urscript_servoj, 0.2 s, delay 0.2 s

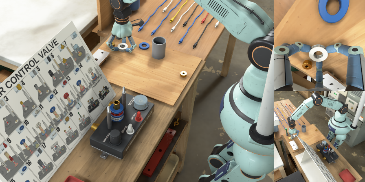R joints 11 55 73 2 47 -121, 597 -114 10, 0 0 -100, -33 94 0, 42, tips 0 -32 133, 24 14 133, -24 14 133. Torso joints 309. Base. Camera -49 1047 1067, 31 -63 -71, -89 -45 1
servoj([0.1844, 0.9595, 1.2773, 0.0266, 0.8157, -2.1129])
rq_move(179)
set_thumb([0.000, -0.032, 0.133])
set_index([0.024, 0.014, 0.133])
set_middle([-0.024, 0.014, 0.133])
set_torso([0.309])
set_base([0.000, 0.000, 0.0000])

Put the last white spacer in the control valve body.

servoj([0.1851, 0.9442, 1.2817, 0.0276, 0.8270, -2.1137])
rq_move(209)
set_thumb([0.000, -0.027, 0.132])
set_index([0.016, 0.009, 0.129])
set_middle([-0.016, 0.009, 0.129])
set_base([0.000, 0.000, -0.0001])
